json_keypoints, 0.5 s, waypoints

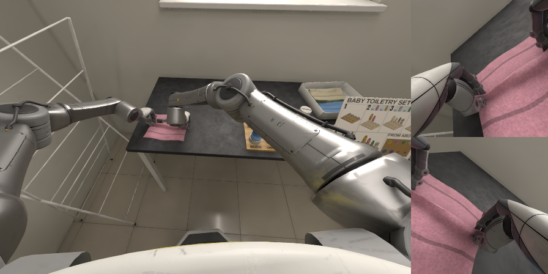R 729 84 23, 5 -1 -100, 98 -21 5, 4, tips 18 44 132, 24 64 134, 7 65 134, -11 62 132. L 769 269 22, 5 -1 -100, -98 22 -5, 3, tips 18 -44 132, 25 -63 135, 7 -65 135, -11 -60 132. Base. Head -4 52. Camera 133 -3 690, 61 -4 -79, -7 -100 0
{"right": {"points": [723.1, 85.5, 142.4, 717.0, 86.5, 22.0, 740.3, 81.6, 23.2], "thumb": [17.8, 44.5, 131.8], "index": [24.2, 64.0, 134.3], "middle": [6.8, 65.1, 134.3], "ring": [-11.3, 62.5, 131.7]}, "left": {"points": [763.2, 269.6, 141.8, 757.7, 271.2, 21.4, 780.1, 266.2, 22.5], "thumb": [17.7, -44.4, 132.2], "index": [24.5, -62.7, 134.5], "middle": [6.5, -64.5, 134.7], "ring": [-11.2, -60.1, 131.6]}, "base": [0.0, 0.0, 0.000], "head": [-0.069, 0.908]}

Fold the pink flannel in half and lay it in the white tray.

{"right": {"points": [724.4, 85.0, 171.7, 718.9, 86.4, 51.4, 738.4, 82.2, 52.2], "thumb": [17.7, 55.4, 127.8], "index": [23.3, 57.3, 132.1], "middle": [5.8, 61.5, 133.3], "ring": [-11.3, 61.9, 131.7]}, "left": {"points": [764.2, 268.3, 170.0, 758.5, 269.9, 49.8, 778.0, 265.5, 50.4], "thumb": [17.7, -55.2, 128.0], "index": [23.4, -54.3, 131.5], "middle": [6.3, -60.8, 133.5]}, "base": [-0.1, 0.1, 0.000]}
